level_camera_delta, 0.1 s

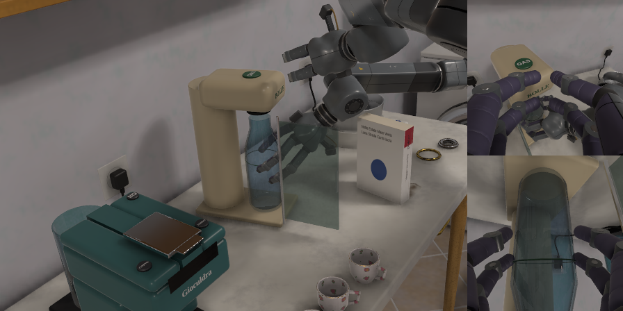R 30 651 1220, -76 65 6, -8 0 -100, 85, tips 22 -54 176, 22 50 176, -22 50 176, -22 -57 176. L 114 370 1147, -47 40 79, 86 0 51, 12, tips 22 16 176, 22 -15 176, -22 -16 176, -22 16 176. Camera 794, -4 45 89, 100 10 0

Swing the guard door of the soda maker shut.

R523489497500500500517t500494500i500510500m500510500r500495500 L501500500500500500499t500499499i500500500m500500500r500500501
